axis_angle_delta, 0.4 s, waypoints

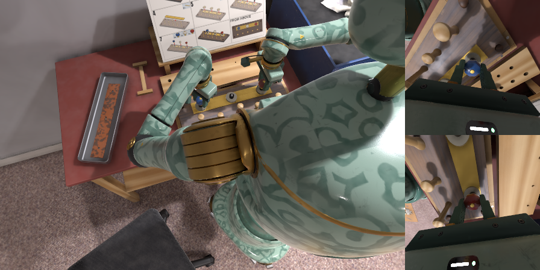R 394 -32 68, 0 -1 -100, 100 9 0, 33. L 377 209 67, -1 0 -100, 80 60 0, 34. Base. Camera -84 284 865, 38 -6 -92, -22 -98 -3

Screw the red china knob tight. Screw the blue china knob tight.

right position: -0.2 0.0 0.0; rotation: 0.02 -0.01 -1.00 33.8; gripper: 0.0
left position: 0.0 -0.1 0.1; rotation: -0.01 0.01 -1.00 33.9; gripper: 0.0
base: 0.0 0.0 0.0
